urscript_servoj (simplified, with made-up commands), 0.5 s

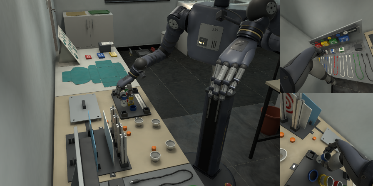R joints -27 32 4 127 3 -71 48, 363 -362 915, 0 0 -100, 88 -48 0, 25, tips 15 27 124, 23 67 125, 6 68 125, -10 43 56, -22 42 51. L joints 99 58 -72 92 75 -84 33, 599 330 1325, 0 0 -100, -100 0 0, 96, tips 15 12 123, 21 -106 124, 4 -106 125, -13 -107 122, -28 -104 102. Torso joints 850. Base. Camera 1203 595 1638, -63 -62 -48, -70 71 1
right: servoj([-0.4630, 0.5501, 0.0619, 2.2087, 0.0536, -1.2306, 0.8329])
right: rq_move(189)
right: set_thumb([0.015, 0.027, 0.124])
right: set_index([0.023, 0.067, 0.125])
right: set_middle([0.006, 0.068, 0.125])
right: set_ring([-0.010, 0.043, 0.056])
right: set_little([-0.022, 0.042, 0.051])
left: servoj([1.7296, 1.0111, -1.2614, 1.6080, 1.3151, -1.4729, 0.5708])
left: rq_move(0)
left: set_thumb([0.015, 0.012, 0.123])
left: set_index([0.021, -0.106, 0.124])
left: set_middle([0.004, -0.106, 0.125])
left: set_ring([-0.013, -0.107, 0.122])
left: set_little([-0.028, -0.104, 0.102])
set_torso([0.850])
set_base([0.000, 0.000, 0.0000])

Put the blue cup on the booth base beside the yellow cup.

right: servoj([-0.6777, 0.4914, 0.0772, 2.2946, -0.0525, -1.1313, 0.8759])
right: rq_move(227)
right: set_thumb([0.016, 0.040, 0.121])
right: set_index([0.023, 0.060, 0.124])
right: set_middle([0.005, 0.061, 0.123])
right: set_ring([-0.010, 0.042, 0.056])
right: set_little([-0.021, 0.041, 0.052])
left: servoj([1.7308, 1.0093, -1.2615, 1.6063, 1.3143, -1.4738, 0.5707])
set_base([0.000, 0.000, -0.0004])
